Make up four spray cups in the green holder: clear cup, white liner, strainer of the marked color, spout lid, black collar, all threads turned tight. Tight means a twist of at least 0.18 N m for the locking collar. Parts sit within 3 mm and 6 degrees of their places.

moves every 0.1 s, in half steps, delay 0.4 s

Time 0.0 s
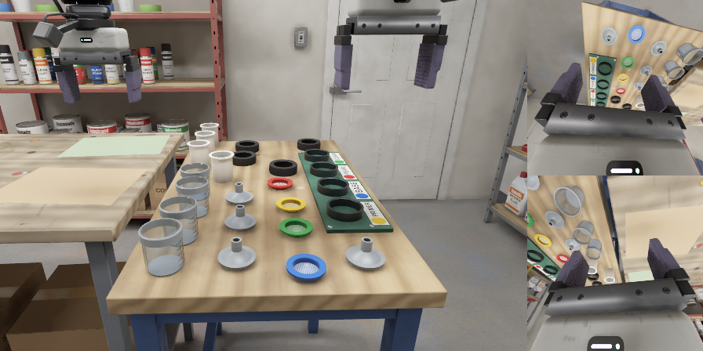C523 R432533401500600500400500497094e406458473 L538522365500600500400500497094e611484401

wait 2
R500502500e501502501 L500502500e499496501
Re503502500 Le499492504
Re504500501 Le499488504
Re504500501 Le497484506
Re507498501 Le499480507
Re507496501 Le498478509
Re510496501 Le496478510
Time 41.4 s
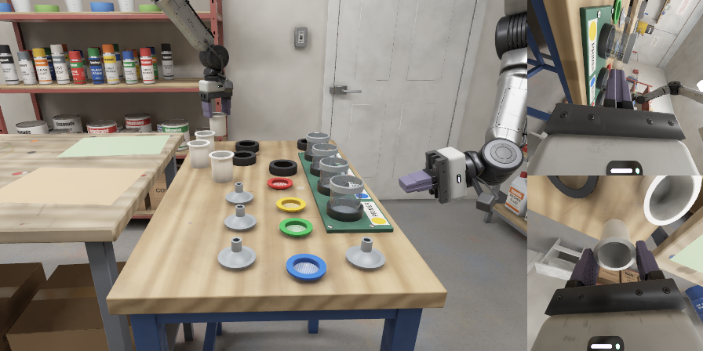C523 R464567535500600501424501435060e425457502 L570577412403525497475403499000e646507461

R597482450e532536513
R597480450e536540514
R595482449e543544515
R594482450e547544516
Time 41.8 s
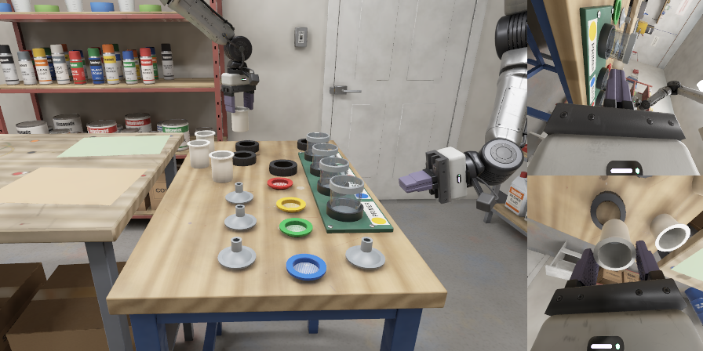C523 R483561525500600501424501435060e427460502 L570577412403525497475403499000e646507461

R594482450e556548516
R597482450e562552516
R597484450e569554514
R594488450e574552511
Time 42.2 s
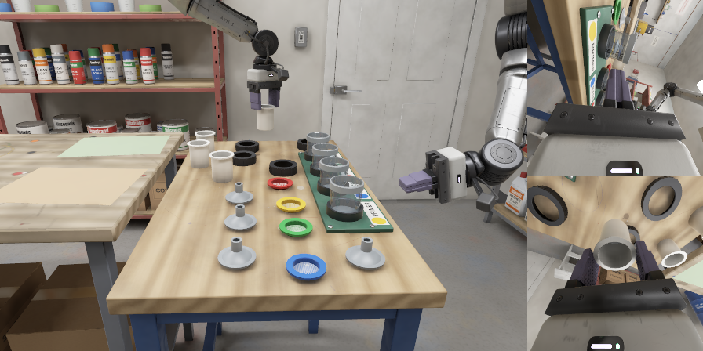C523 R503557515500600501424501435060e434468505 L570577412403525497475403499000e646507461

R580492457e570544507
R566496466e560536503
R544504478e544526499
R528510485e528518499
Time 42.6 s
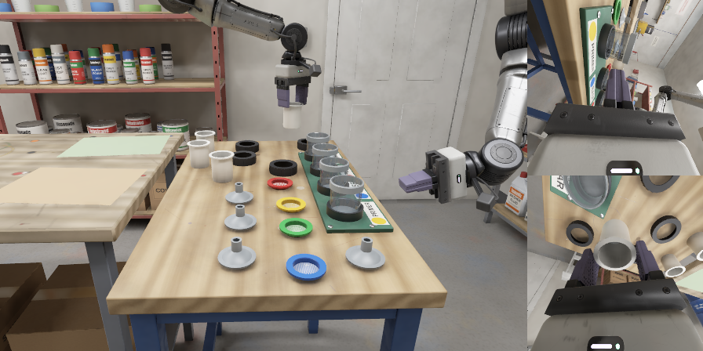C523 R523554505500600501424501435060e447479508 L570577412403525497475403499000e646507461

R512508492e513510498
Re504504498
R499500501
hold
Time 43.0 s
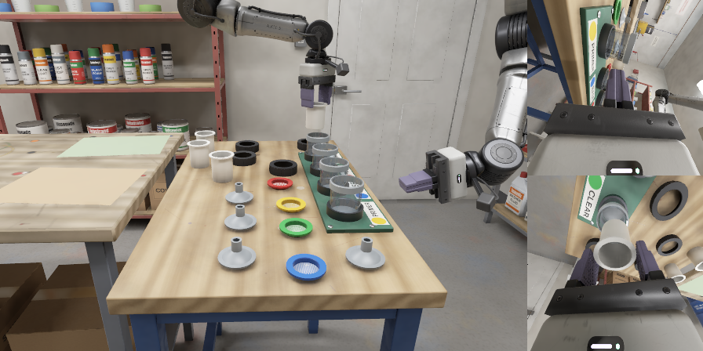C523 R538553497500600501424501435060e459486509 L570577412403525497475403499000e646507461

hold
hold
hold
R499508501499502501500
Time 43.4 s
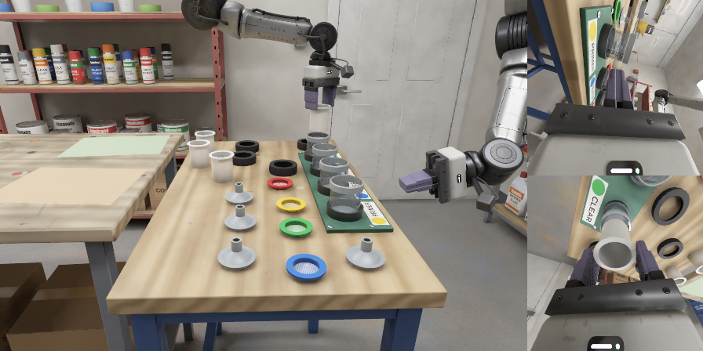C523 R539554496500600500424501435060e461488509 L570577412403525497475403499000e646507461

R499520504
R499534504
R500544500
R499550499
R501550499
R501544501
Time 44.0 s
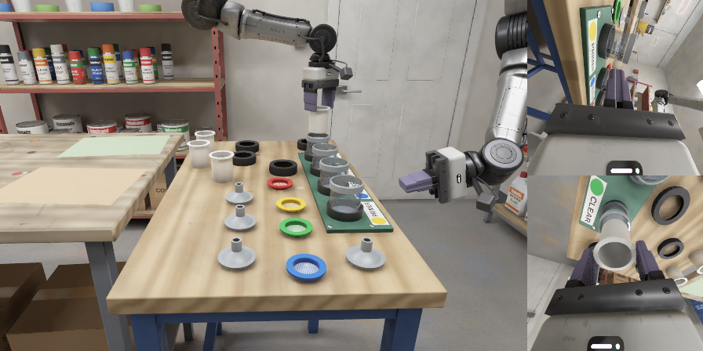C523 R539556497500600500424500436060e461488509 L570577412403525497475403499000e646507461

R500540500
R500532500
R500524500500500500522
R500514500
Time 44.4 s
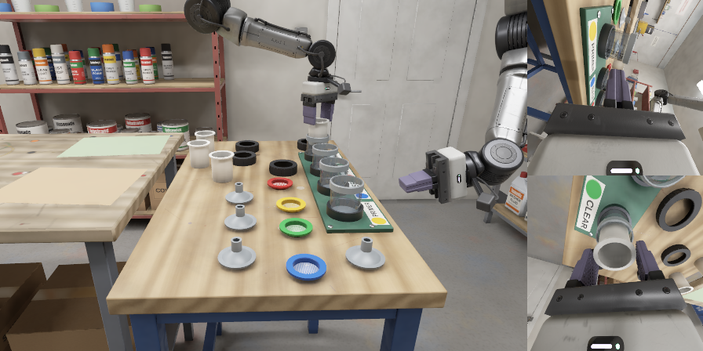C523 R539566497500600500423499436060e463490507 L570577412403525497475403499000e646507461

R500508500
hold
hold
hold
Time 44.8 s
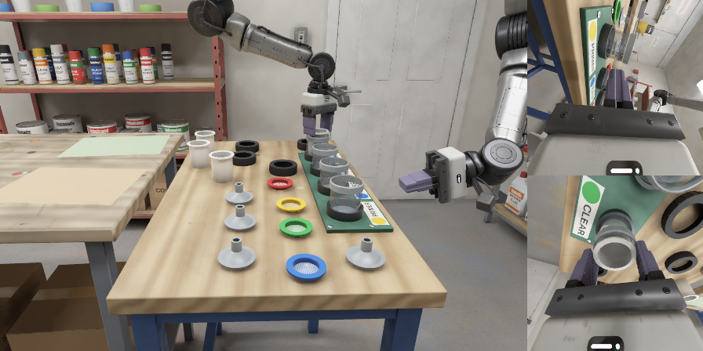C523 R539573497500600500424500436060e465492506 L570577412403525497475403499000e646507461

hold
hold
hold
R490486502e486496495
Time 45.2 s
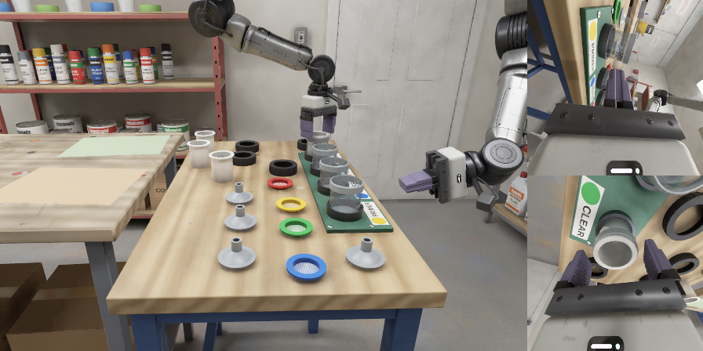C523 R539574497500600500424500436082e466492505 L570577412403525497475403499000e646507461

R478472504
R451468509
R429472516
R409480520
R399488522
R395494520
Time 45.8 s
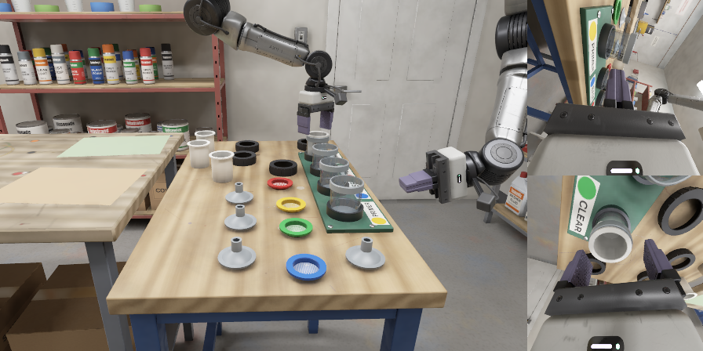C523 R536570497500600500423500436082e463491505 L570577412403525497475403499000e646507461

R393498522e424448477
R395500523e429448474
R395502523e437446475
R395502523e444446476
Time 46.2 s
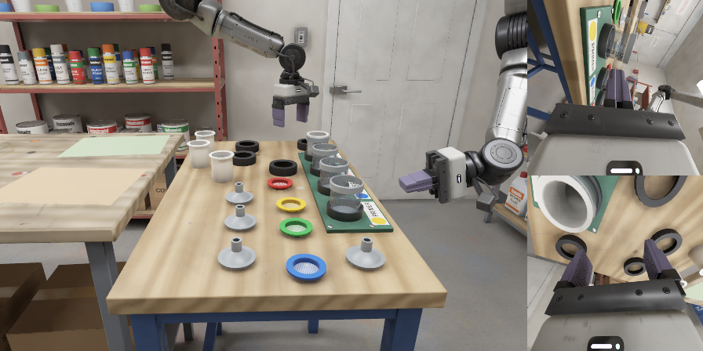C523 R517566502500600500424500436082e448482505 L570577412403525497475403499000e646507461

R393502522
R395502520
R395502523
R396504522
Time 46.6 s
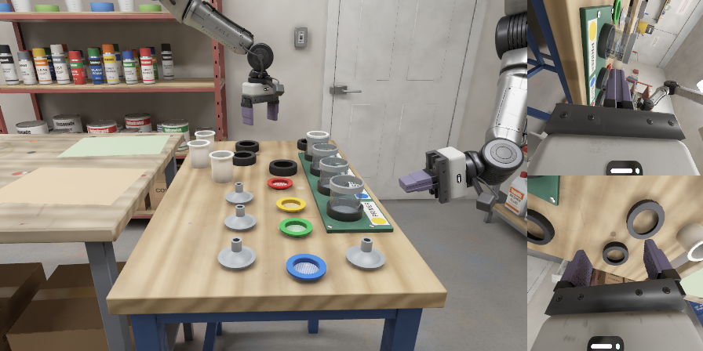C523 R495566506500600500424500436082e433470500 L570577412403525497475403499000e646507461

R399506522
R412508520
R429510516
R452512511
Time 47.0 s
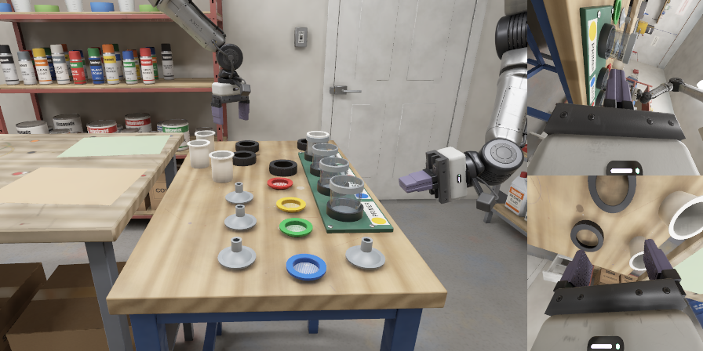C523 R473567511500600500424500436082e423460495 L570577412403525497475403499000e646507461

R472514504
R487510502
hold
hold
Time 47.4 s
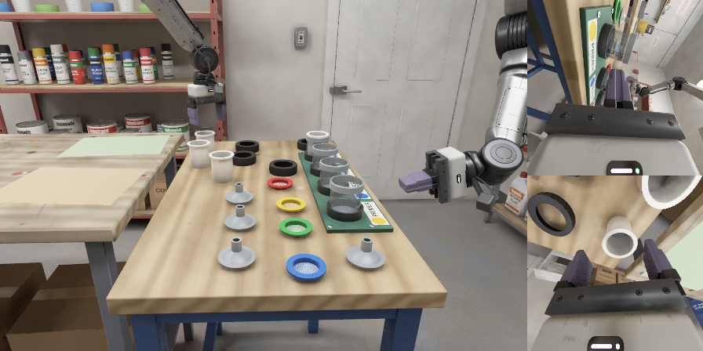C523 R456569514500600500424500436082e419453492 L570577412403525497475403499000e646507461

hold
R503514500
R503528500
R503534500e514526502
R500532500501500499477
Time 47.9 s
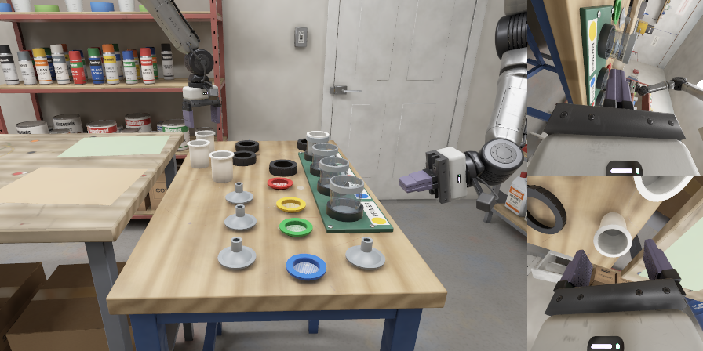C523 R453570515500600500424500436082e419453493 L570577412403525497475403499000e646507461

R499524499
R500516500500500500500
hold
hold
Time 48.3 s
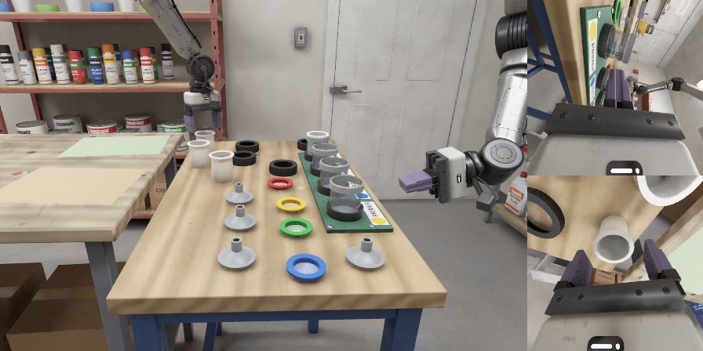C523 R453575515500600500424500436082e421457494 L570577412403525497475403499000e646507461

hold
hold
hold
hold
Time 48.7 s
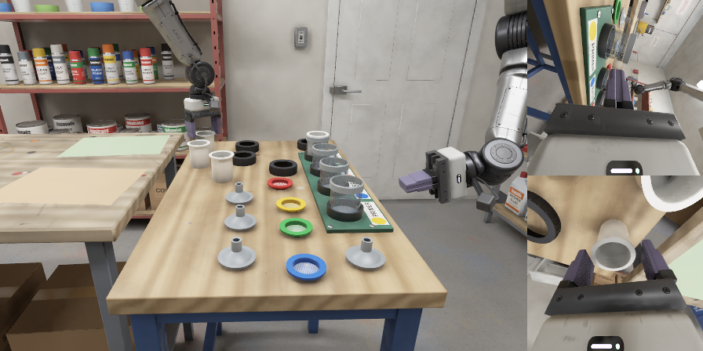C523 R453578515500600500424500436071e423459494 L570577412403525497475403499000e646507461

R506482497
R514464494
R533452481
R554448471
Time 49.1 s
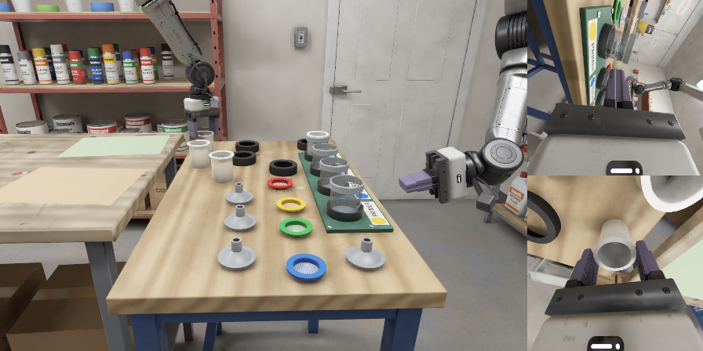C523 R453578515500600500424500436060e423459494 L570577412403525497475403499000e646507461

R576452458
R588462453
R595472449
R597476447
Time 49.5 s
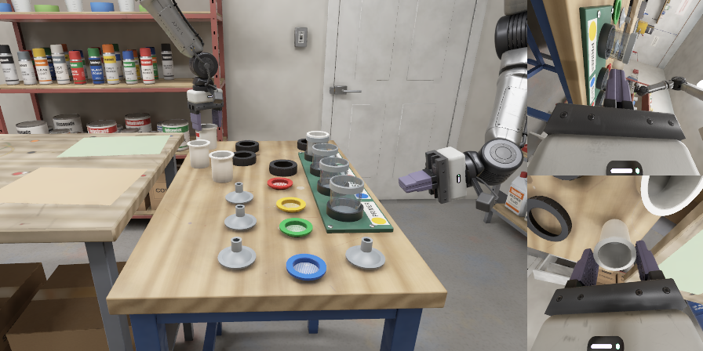C523 R458571512500600500424500436060e420456492 L570577412403525497475403499000e646507461

R597478447
R597480447e530550503
R597482447
R595484446
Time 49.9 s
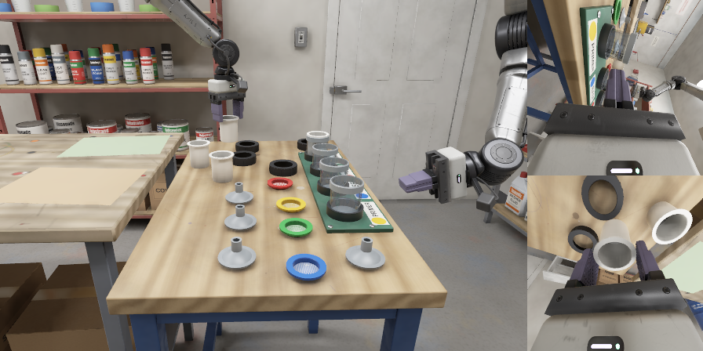C523 R476563502500600500424500436060e420457491 L570577412403525497475403499000e646507461

R595482449
R597482447
R598482446
R598482446
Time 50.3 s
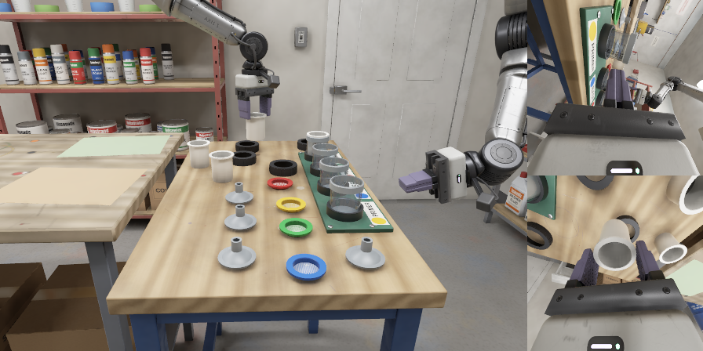C523 R496559491500600500424500435060e426467492 L570577412403525497475403499000e646507461

R597484447e578568492
R592486449
R580492454
R565498464
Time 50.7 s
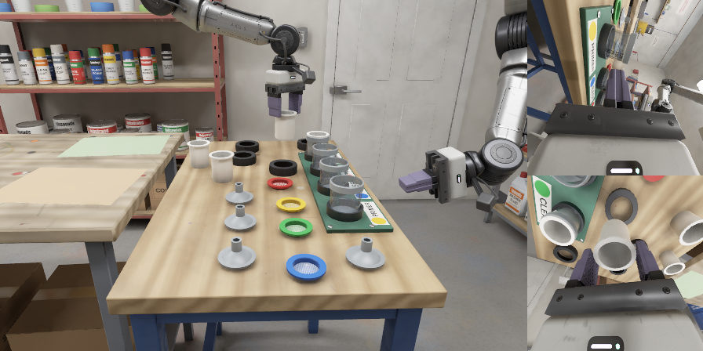C523 R517555480500600500424500435060e439480494 L570577412403525497475403499000e646507461

R544504475
R528508485
R514506494
hold
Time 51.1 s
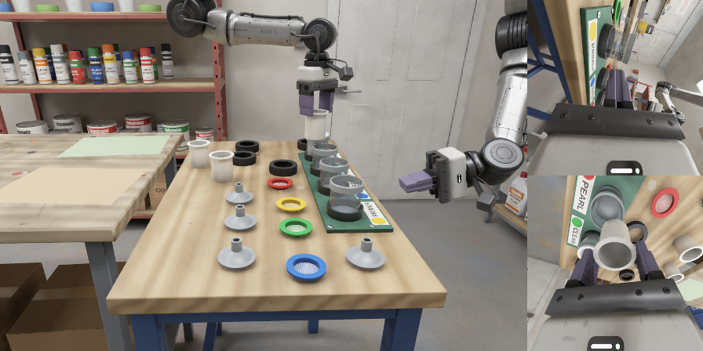C523 R535553471500600500424500435060e455494492 L570577412403525497475403499000e646507461

hold
hold
hold
hold
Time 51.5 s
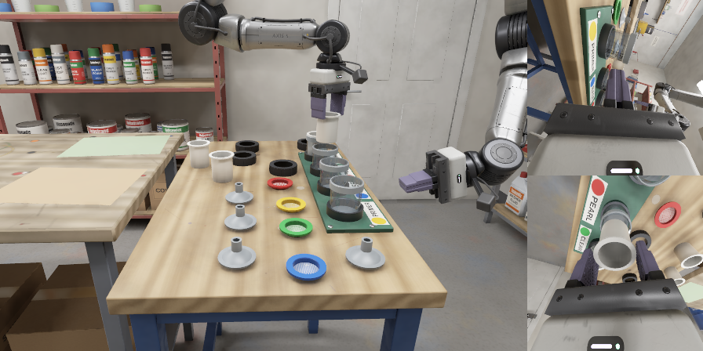C523 R540554468500600500424500435060e462498491 L570577412403525497475403499000e646507461

hold
R497510500
R496522502
R497536500
R500544500
R500548500
R500548500
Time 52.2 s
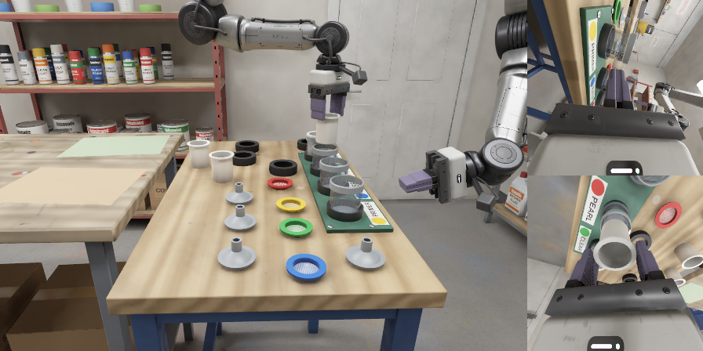C523 R540555468500600500424500436060e462498491 L570577412403525497475403499000e646507461

R500546500
R500540500
R500532500
R500524500500500500522
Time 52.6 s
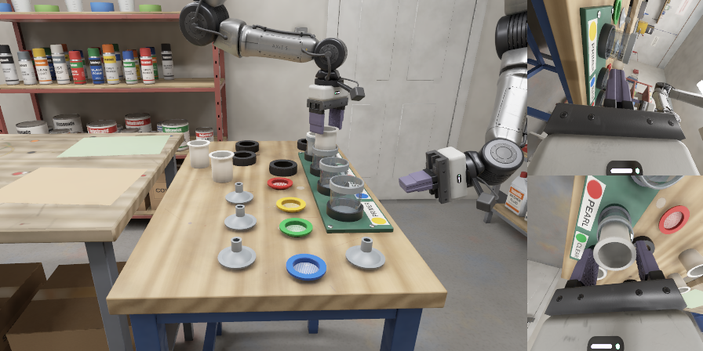C523 R540564468500600500424500436060e463498490 L570577412403525497475403499000e646507461

R501514501
R500508500
hold
hold
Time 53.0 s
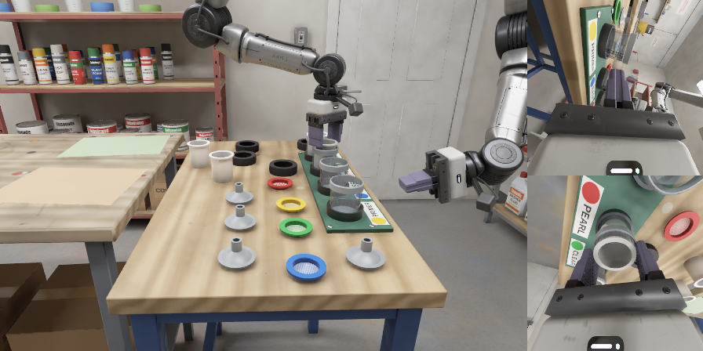C523 R540572468500600500424500436060e465500489 L570577412403525497475403499000e646507461

hold
hold
hold
hold
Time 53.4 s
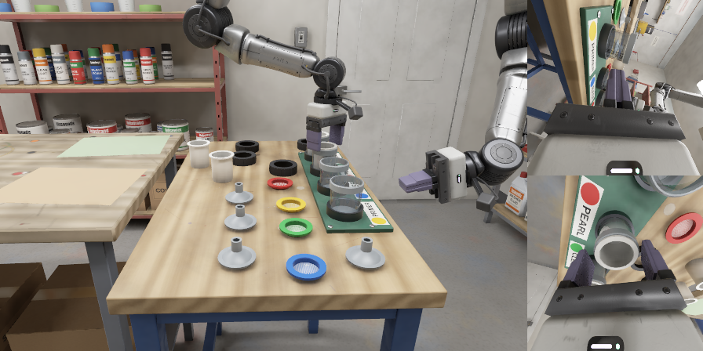C523 R540574468500600500424500436079e466500489 L570577412403525497475403499000e646507461

R496484502e487498496
R485466505
R458458510
R430462517
R406472523
R396482525
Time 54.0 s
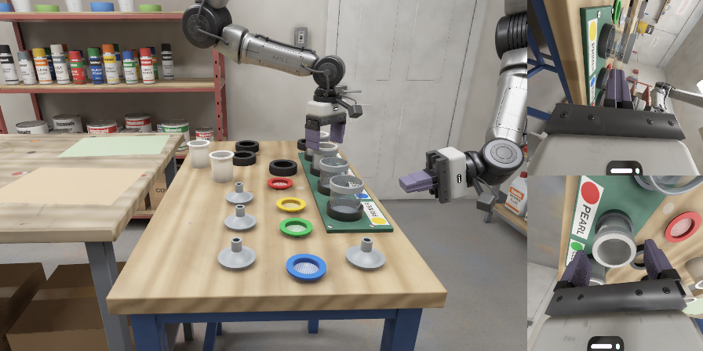C523 R539572468500600500424500435082e465500489 L570577412403525497475403499000e646507461

R392494526
R392500526
R392504526e421430482
R392504526
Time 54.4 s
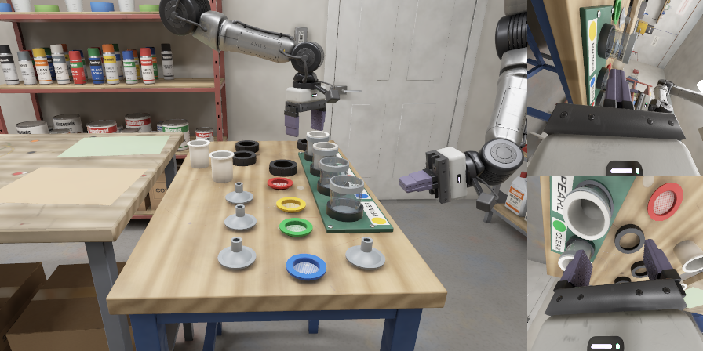C523 R524565472500600500424500436082e451492490 L570577412403525497475403499000e646507461

R392506526
R392506526
R392504526
R392504526
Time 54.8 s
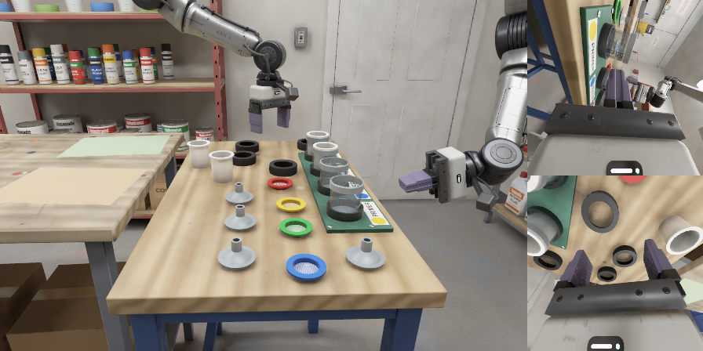C523 R501565477500600500424500436082e434478489 L570577412403525497475403499000e646507461

R392508526
R395510526
R410512521
R430512517
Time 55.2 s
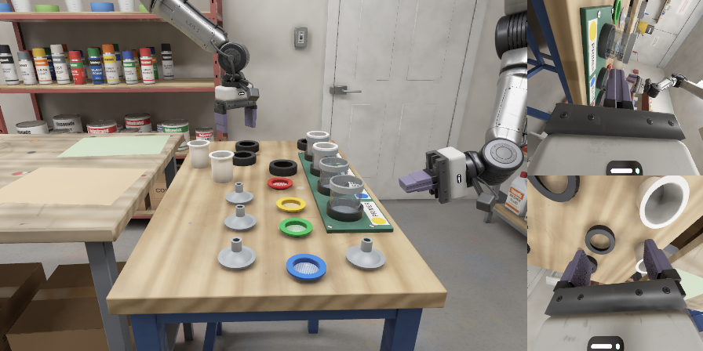C523 R479565482500600500424500436082e422464485 L570577412403525497475403499000e646507461

R454514512
R469514507
R486510503
hold
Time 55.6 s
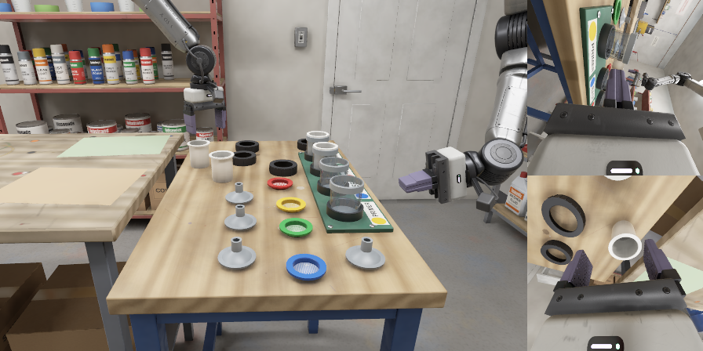C523 R458568487500600500424500436082e415453482 L570577412403525497475403499000e646507461

hold
hold
R501514499
R503528497
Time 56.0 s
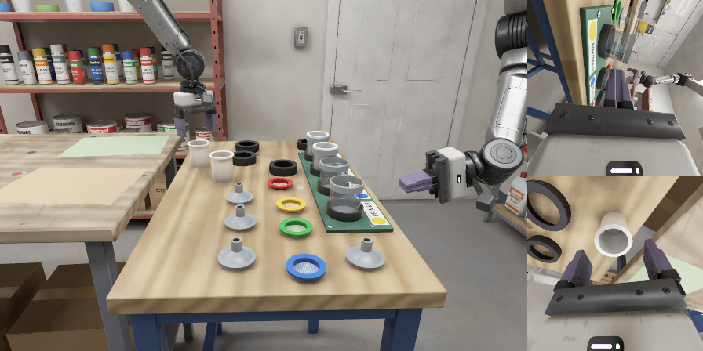C523 R453570489500600500424500436082e415452482 L570577412403525497475403499000e646507461

R503534500
R503532500500500500477
R500524500
R500516500
R499508499
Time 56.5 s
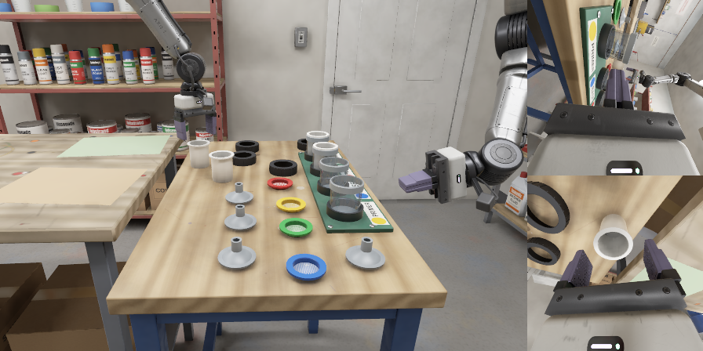C523 R453573488500600500424500436082e416454482 L570577412403525497475403499000e646507461

hold
R500500500
hold
hold
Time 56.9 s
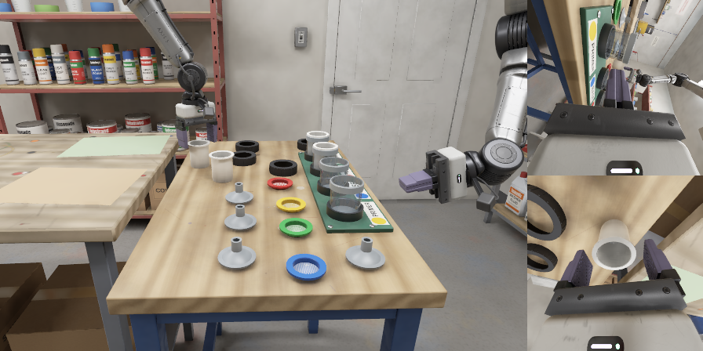C523 R453578488500600500424500435077e418458484 L570577412403525497475403499000e646507461

hold
R501482499e490488488
R504462498
R511438491
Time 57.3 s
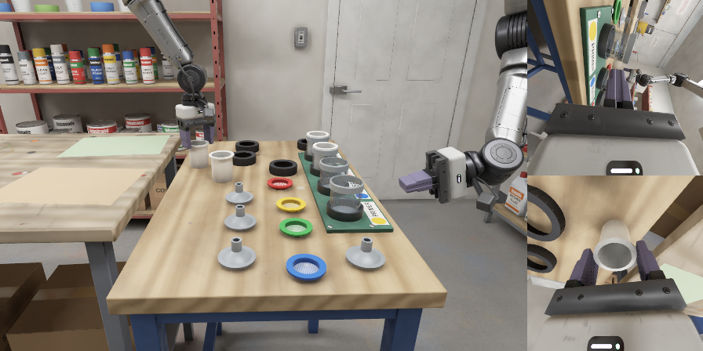C523 R453578488500600500424500436060e418458484 L570577412403525497475403499000e646507461

R525424488
R546422474
R563430463
R580448454
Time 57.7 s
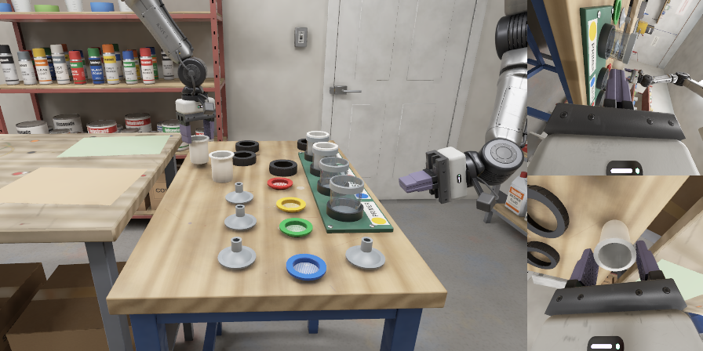C523 R454573488500600500424500436060e416456482 L570577412403525497475403499000e646507461

R588464451
R594478448
R595488446
R597494445
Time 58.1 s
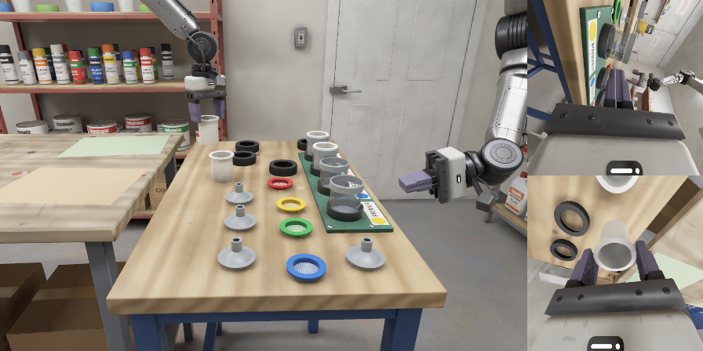C523 R464558482500600500424500436060e412449478 L570577412403525497475403499000e646507461

R595494446
R595494446
R595494446e561584496
R595496446e567586488
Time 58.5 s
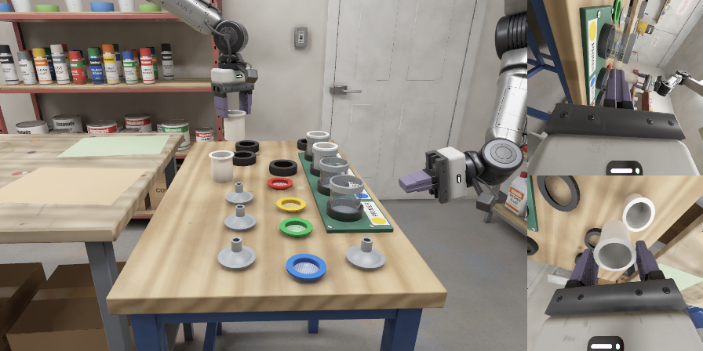C523 R483554471500600500424500436060e417458479 L570577412403525497475403499000e646507461

R594496445
R594496448
R594494448
R595496446
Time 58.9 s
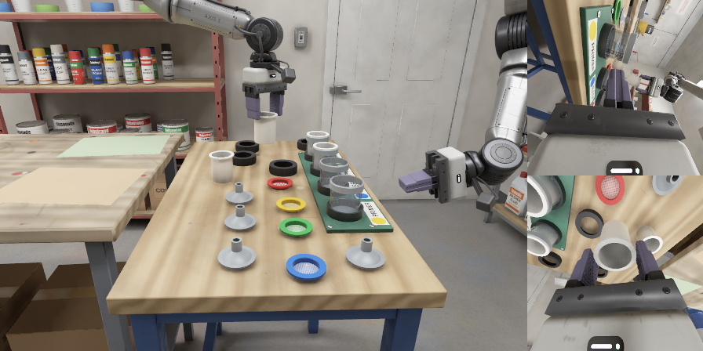C523 R503552460500600500424500436060e428475481 L570577412403525497475403499000e646507461

R592500446
R580504454
R562506465
R541510475
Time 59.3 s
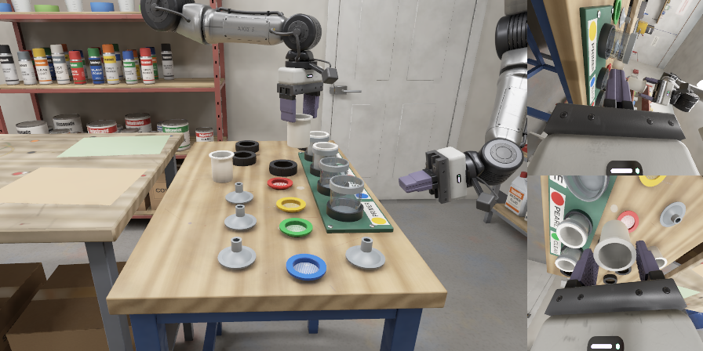C523 R523551449500600500424500435060e445492477 L570577412403525497475403499000e646507461

R525512485
R511508494
hold
hold
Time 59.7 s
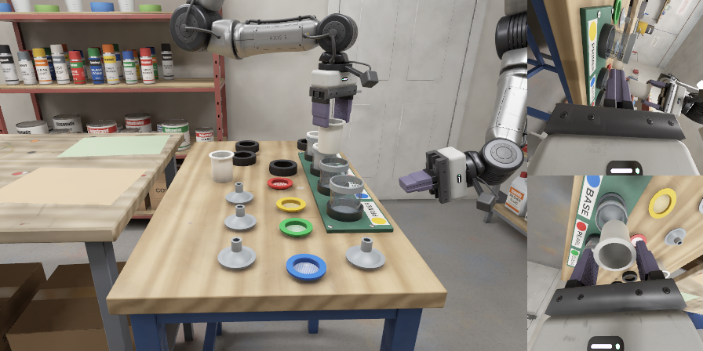C523 R538552440500600500424500436060e462503472 L570577412403525497475403499000e646507461

hold
hold
hold
hold
R500510500
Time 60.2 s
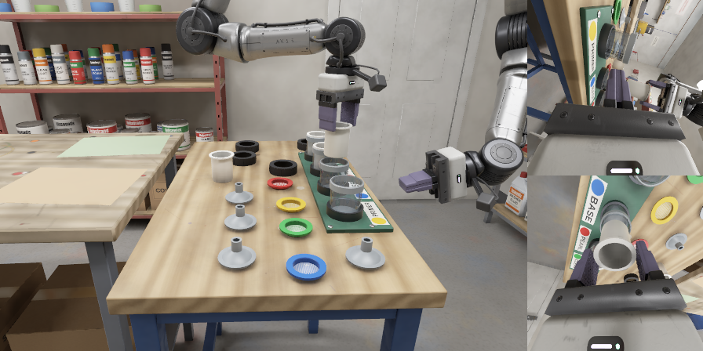C523 R541554439500600500424500436060e465505471 L570577412403525497475403499000e646507461

R500522500
R499536501
R500544500
R500550500
R500548500e502502491
R500544500
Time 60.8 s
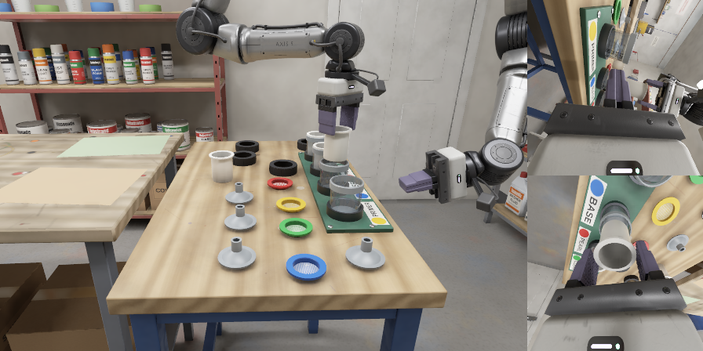C523 R541557439500600500424500436060e466505471 L570577412403525497475403499000e646507461

R499540499
R500532500
R500524500501500499522
R500516500
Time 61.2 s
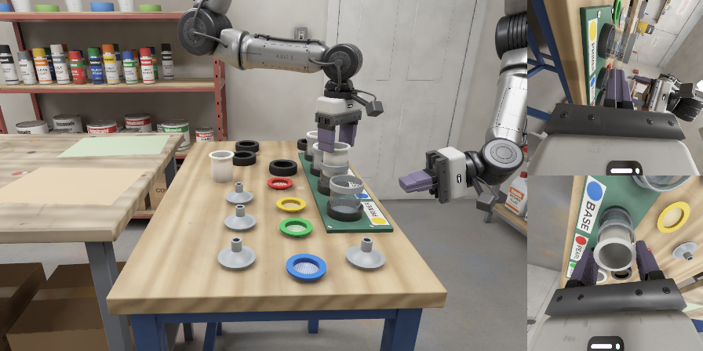C523 R541567439500600500424500436060e467505470 L570577412403525497475403499000e646507461

hold
R500504500
hold
hold
